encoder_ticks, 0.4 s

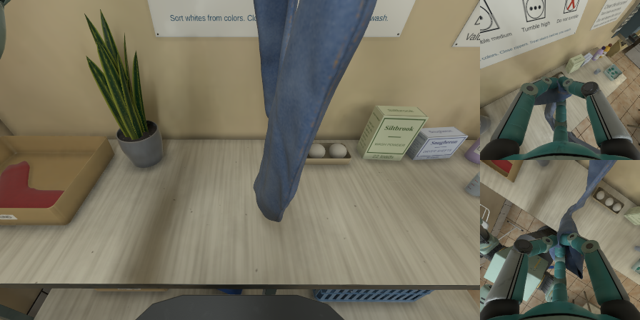R joints 157 17 -98 55 -99 145 -97, 378 -93 1545, 28 25 -93, 7 -97 -24, 2, tips 0 -11 145, 9 1 147, -6 3 147. L joints 132 0 -71 41 -108 91 -64, 592 -93 1543, 61 -57 -55, -22 -79 56, 1, tips 0 5 146, 4 -7 146, -12 -5 144. Torso joints 407. Base. Head 0 42. Camera 109 -1 1449, 74 0 -67, 0 -100 0
3831,2241,936,2673,918,3695,945,2,0,-11,145,9,1,147,-6,3,147,3550,2054,1241,2517,817,3082,1315,1,0,5,146,4,-7,146,-12,-5,144,407,0,0,2048,2049,2525

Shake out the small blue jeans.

3842,2247,933,2683,931,3726,964,39,0,16,127,-28,-16,113,30,-18,111,3550,2051,1241,2510,818,3081,1310,36,0,-24,124,-29,16,113,18,10,120,407,0,0,2048,2049,2525
